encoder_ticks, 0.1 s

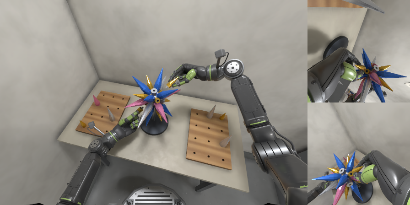R joints 36 26 -19 88 87 -71 20, 521 -81 1011, -33 79 -51, 92 38 -1, 5, tips 15 33 124, 15 62 125, 7 45 63, -10 43 56, -22 42 51. L joints -7 12 -11 91 117 -38 51, 453 74 887, 36 -71 61, -65 28 71, 5, tips 15 -33 124, 16 -61 125, 7 -45 63, -10 -43 56, -22 -42 51. Torso joints 455. Base. Head 0 52. Camera 97 0 1417, 61 0 -79, 0 -100 0
2463,2349,1827,3046,3034,1240,2276,5,15,33,124,15,62,125,7,45,63,-10,43,56,-22,42,51,1967,2183,1927,3078,3379,1612,2625,5,15,-33,124,16,-61,125,7,-45,63,-10,-43,56,-22,-42,51,455,0,0,2048,2048,2639

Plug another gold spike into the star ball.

2426,2350,1834,3088,3011,1280,2289,0,16,45,121,17,51,121,7,44,63,-10,43,56,-21,41,52,1972,2193,1913,3095,3363,1628,2646,0,16,-44,120,17,-50,121,7,-45,63,-11,-43,56,-22,-42,50,455,0,0,2048,2048,2640
